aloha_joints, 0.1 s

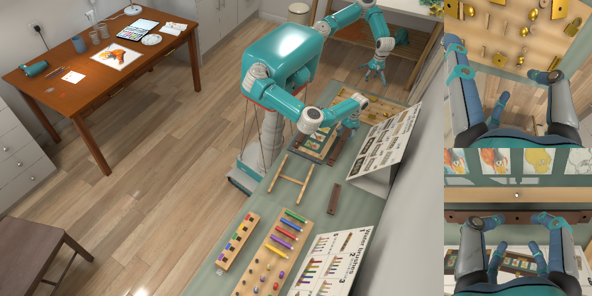R joints 79 19 -75 81 80 -86 23, 443 -2 77, 0 -1 -100, 58 81 -1, 59, tips 0 -37 123, 36 0 123, 0 36 123, -37 0 123. L joints 72 94 -76 124 -84 77 -62, 359 391 160, 0 0 -100, -29 -96 0, 45, tips 0 29 123, 96 0 109, 0 -29 123, -96 0 108. Torso joints 463. Base. Camera 739 -1179 1246, -46 44 -77, 73 69 -4
[1.260, 1.644, -1.321, 2.159, -1.459, 1.336, -1.080, 0.36, 0.000, 0.029, 0.123, 0.096, 0.000, 0.109, 0.000, -0.029, 0.123, -0.096, 0.000, 0.108, 1.382, 0.328, -1.301, 1.421, 1.388, -1.509, 0.399, 0.47, 0.000, -0.037, 0.123, 0.036, 0.000, 0.123, 0.000, 0.036, 0.123, -0.037, 0.000, 0.123, 0.463, 0.000, 0.000, 0.000]

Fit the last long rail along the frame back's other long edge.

[1.260, 1.644, -1.321, 2.159, -1.459, 1.336, -1.080, 0.36, 0.000, 0.029, 0.123, 0.097, 0.000, 0.109, 0.000, -0.029, 0.123, -0.096, 0.000, 0.109, 1.369, 0.325, -1.310, 1.417, 1.376, -1.497, 0.397, 0.47, 0.000, -0.037, 0.123, 0.037, 0.000, 0.124, 0.000, 0.036, 0.123, -0.037, 0.000, 0.123, 0.463, 0.000, 0.000, 0.000]
